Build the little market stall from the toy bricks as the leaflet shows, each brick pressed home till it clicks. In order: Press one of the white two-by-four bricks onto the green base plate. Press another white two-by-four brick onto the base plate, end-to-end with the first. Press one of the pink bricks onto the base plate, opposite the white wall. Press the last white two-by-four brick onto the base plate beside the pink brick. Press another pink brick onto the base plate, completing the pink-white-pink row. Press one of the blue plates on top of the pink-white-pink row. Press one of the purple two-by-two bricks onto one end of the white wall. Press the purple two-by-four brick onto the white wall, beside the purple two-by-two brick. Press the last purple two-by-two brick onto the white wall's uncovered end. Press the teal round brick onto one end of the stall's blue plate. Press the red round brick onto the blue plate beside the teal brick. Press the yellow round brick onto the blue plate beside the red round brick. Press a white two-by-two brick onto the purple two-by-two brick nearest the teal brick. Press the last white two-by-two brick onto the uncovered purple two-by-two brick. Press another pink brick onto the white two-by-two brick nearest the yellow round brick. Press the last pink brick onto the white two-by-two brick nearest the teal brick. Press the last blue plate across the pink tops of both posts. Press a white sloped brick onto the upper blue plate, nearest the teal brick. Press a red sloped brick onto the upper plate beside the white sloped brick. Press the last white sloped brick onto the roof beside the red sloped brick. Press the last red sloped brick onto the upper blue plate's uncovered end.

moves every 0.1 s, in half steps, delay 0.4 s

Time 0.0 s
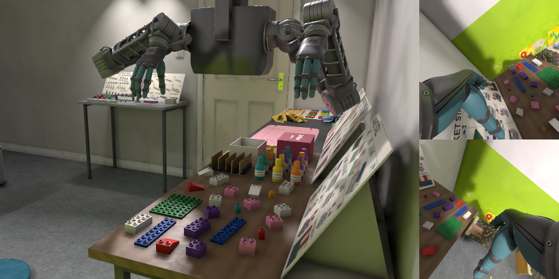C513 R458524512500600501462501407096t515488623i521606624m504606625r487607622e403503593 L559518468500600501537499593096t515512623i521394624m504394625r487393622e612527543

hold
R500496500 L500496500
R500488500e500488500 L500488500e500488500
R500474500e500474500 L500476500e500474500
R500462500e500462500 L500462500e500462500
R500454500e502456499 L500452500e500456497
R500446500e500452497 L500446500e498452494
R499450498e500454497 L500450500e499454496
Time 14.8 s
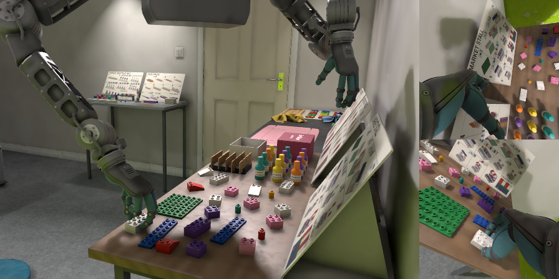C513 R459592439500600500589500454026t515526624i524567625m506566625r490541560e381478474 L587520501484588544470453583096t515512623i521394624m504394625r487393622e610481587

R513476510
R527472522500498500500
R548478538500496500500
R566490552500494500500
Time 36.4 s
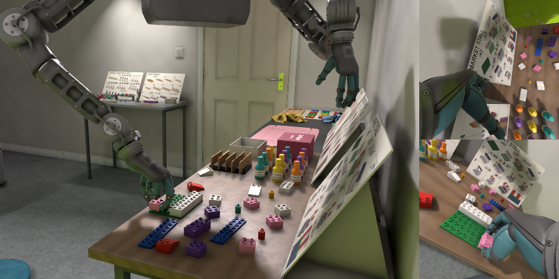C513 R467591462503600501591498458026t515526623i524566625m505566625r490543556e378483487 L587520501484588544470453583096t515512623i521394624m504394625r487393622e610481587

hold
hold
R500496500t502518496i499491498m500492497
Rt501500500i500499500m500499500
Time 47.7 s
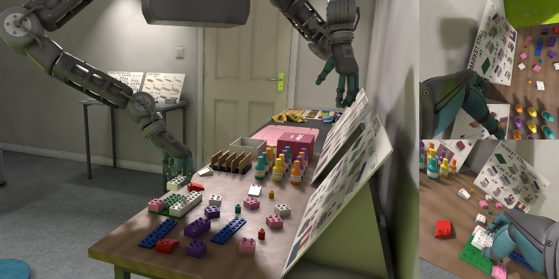C513 R477580477500600500591500458026t515526624i524567625m506567625r490543556e380483483 L587520501484588544470453583096t515512623i521394624m504394625r487393622e610481587

R502510499
hold
R500502500
hold
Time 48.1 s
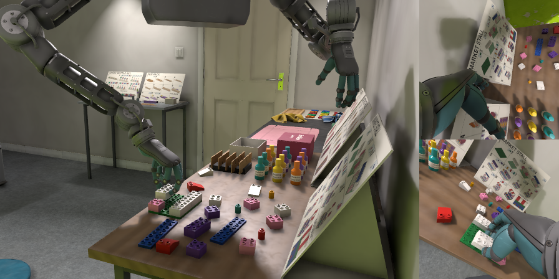C513 R472586475499600500591501459026t514526624i524567625m506567625r490543556e378481484 L587520501484588544470453583096t515512623i521394624m504394625r487393622e610481587

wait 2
R496506495500500497500
R495512491502502496500
R495512491502502496500
R501510494
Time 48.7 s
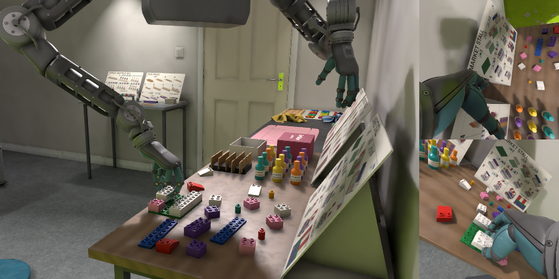C513 R472587475499600500591501458026t514526624i524567625m506567625r490543556e379482484 L587520501484588544470453583096t515512623i521394624m504394625r487393622e610481587

R502508499
hold
hold
hold
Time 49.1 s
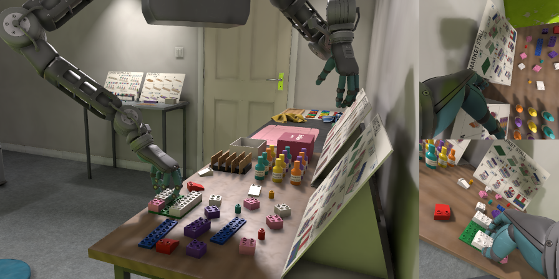C513 R471589474501600501591500458026t514526624i524567625m506567625r490543556e379483485 L587520501484588544470453583096t515512623i521394624m504394625r487393622e610481587

hold
R498510501
R498516501
R498522504m500484494
R497528505
R495534507t504534487i498484495m499483494
R493532508
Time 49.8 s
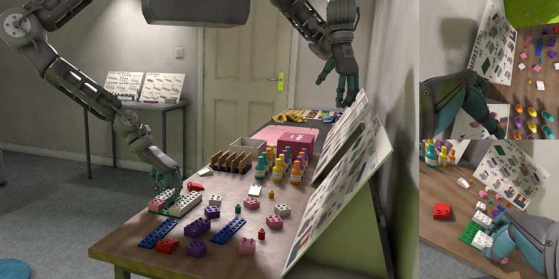C513 R471590473502600501591499458026t514526624i524566625m506567625r490543556e379483485 L587520501484588544470453583096t515512623i521394624m504394625r487393622e610481587

R493530508
R493528508
R494516505
R497504502
